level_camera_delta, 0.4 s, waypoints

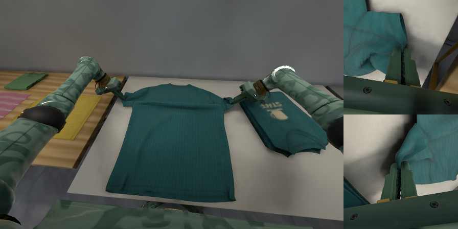R 331 446 439, -55 82 12, -83 -56 1, 4. L -288 463 493, 37 93 6, -93 36 12, 3. Base. Camera 489, 0 78 62, 100 0 0

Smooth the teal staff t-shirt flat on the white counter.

R504507501500499501499 L500500501500500500497 B500500500
